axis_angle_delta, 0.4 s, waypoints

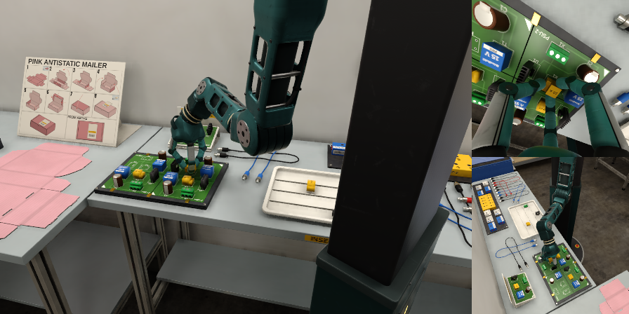R 461 -82 41, 4 1 -100, -88 -48 -4, 21, tips 0 -18 151, 17 10 151, -16 9 152. Base. Camera -211 431 534, 60 -64 -49, -73 -68 -1

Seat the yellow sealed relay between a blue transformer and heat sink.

position: 0.0 0.0 -0.2; rotation: -0.44 0.76 -0.49 0.2; gripper: 0.7; thumb: 0.0 0.9 -0.4; index: -1.4 -0.8 -0.7; middle: 1.5 -0.8 -0.8
base: 0.0 0.0 0.0
